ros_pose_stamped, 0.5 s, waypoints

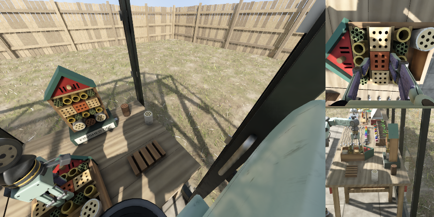R 511 166 111, 1 -1 -100, -100 -8 -1, 52. Base. Camera 224 -50 562, 61 -45 -65, -59 -80 0
pose: {position: {x: 0.5108, y: 0.1660, z: 0.1106}, orientation: {x: -0.734, y: 0.680, z: -0.005, w: 0.000}}
gripper: {position: 0.0522}
base: {forward: 0.0000, left: 0.0000, turn_left: 0.000}

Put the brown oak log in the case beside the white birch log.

pose: {position: {x: 0.5436, y: 0.1402, z: 0.1448}, orientation: {x: -0.733, y: 0.680, z: -0.005, w: 0.001}}
base: {forward: 0.0000, left: 0.0002, turn_left: 0.000}
